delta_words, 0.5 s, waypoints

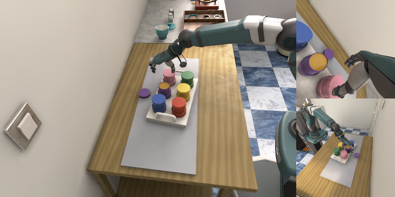R 10 679 835, 5 97 24, -98 0 21, 78, tips 15 0 124, 21 93 125, 4 93 125. Base. Camera 806, -7 72 69, 100 10 0

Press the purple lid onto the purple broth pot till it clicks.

R left 95 down 42 near 36 tipaway 1 ccw 8 close 1t500500500i500500500m500500500 B500500500
